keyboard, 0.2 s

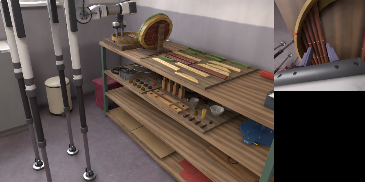R -144 465 2044, 0 100 0, 82 0 57, 42. Base. Camera 1365, 1 44 90, 100 -2 0

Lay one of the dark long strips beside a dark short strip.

> d3 r19 w1
